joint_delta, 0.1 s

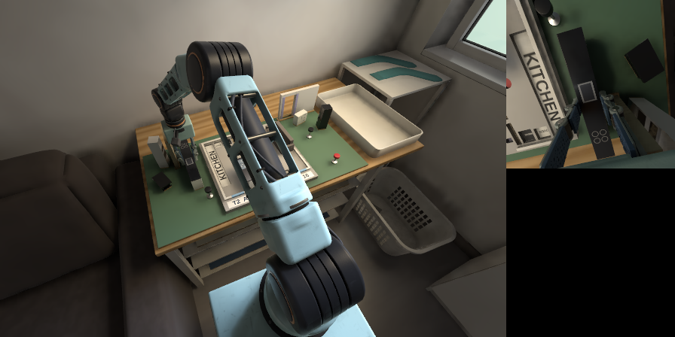R joints -4 57 16 73 -17 52 -160, 628 140 73, 1 0 -100, -5 100 0, 38. Torso joints 381. Base. Camera -9 108 731, 58 -22 -78, -36 -93 0

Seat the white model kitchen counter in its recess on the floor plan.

R502488503504501507499462
